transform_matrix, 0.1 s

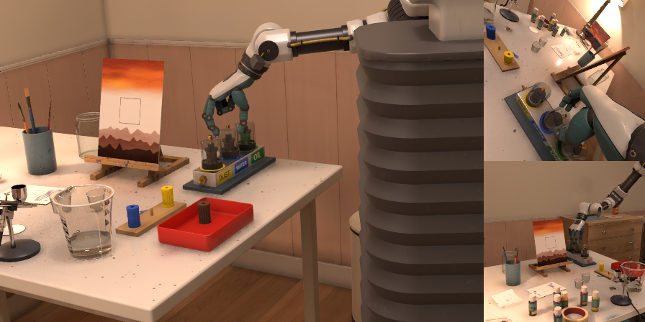R 422 -457 843, 0 0 -100, 100 -3 0, 40, tips 15 19 124, 24 74 126, 6 74 125, -10 40 59, -21 39 54. Base. Camera 205 1306 1338, 10 -95 -31, -99 -9 -6
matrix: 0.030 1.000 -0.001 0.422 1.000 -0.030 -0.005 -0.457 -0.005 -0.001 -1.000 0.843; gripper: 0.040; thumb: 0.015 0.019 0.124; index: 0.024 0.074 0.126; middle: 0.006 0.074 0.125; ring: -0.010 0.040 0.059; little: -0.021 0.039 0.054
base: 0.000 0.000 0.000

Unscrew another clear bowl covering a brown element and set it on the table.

matrix: -0.297 0.955 -0.003 0.422 0.955 0.297 -0.001 -0.457 0.000 -0.003 -1.000 0.844; gripper: 0.025; thumb: 0.017 0.038 0.120; index: 0.023 0.062 0.124; middle: 0.006 0.063 0.122; ring: -0.010 0.041 0.057; little: -0.021 0.040 0.052
